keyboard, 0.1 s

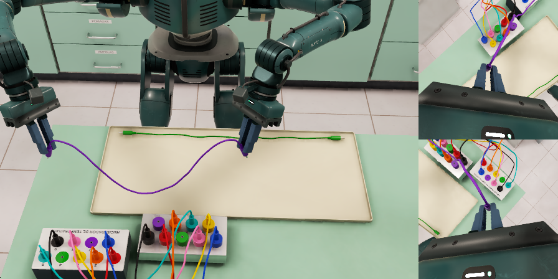R -359 854 764, 24 89 -39, -63 -16 -76, 12. L 79 857 770, -25 89 -37, -59 16 79, 11. Base. Camera 1114, 0 74 68, 100 0 0

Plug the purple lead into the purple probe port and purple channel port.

R> a10 r1 s17 k1 e2 l3 x12 L> a16 r1 s17 k1 q2 j3 x11
